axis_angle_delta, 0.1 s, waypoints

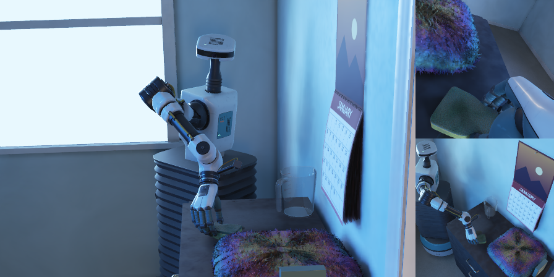R 529 -522 893, 26 8 -96, 28 -96 0, 36, tips 15 17 125, 21 69 126, 4 66 126, -12 61 122, -28 61 110. Camera 1654 -1702 1605, -67 69 -25, 72 69 -3

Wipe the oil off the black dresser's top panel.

position: 0.8 4.9 0.0; rotation: -0.02 0.00 1.00 8.7; gripper: 2.0; thumb: 0.0 0.9 -0.1; index: 0.0 -0.5 -0.2; middle: 0.0 -0.3 -0.1; ring: 0.0 -0.2 -0.1; little: 0.0 0.0 0.0
